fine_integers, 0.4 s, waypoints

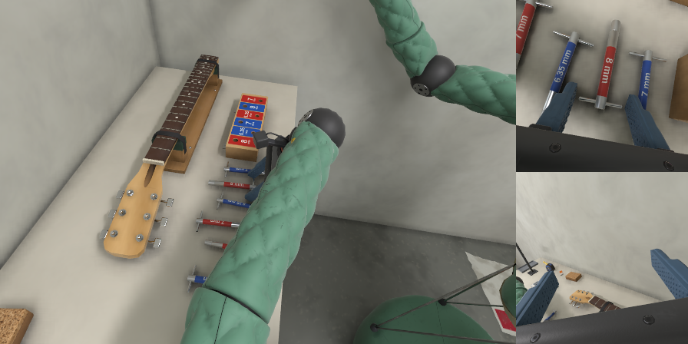R 879 210 460, 6 100 -7, 100 -6 -1, 110. L 640 396 16, 37 42 -83, 75 -67 0, 58. Camera 323 673 527, 50 -45 -74, -61 -79 8
87896,21022,45971,-13097,-12249,-12052,11000,64030,39637,1650,-25506,-11403,-7769,5813

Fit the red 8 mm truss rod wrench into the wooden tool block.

87914,21028,45998,-13094,-12247,-12055,11000,64031,39621,1647,-25513,-11400,-7770,5513
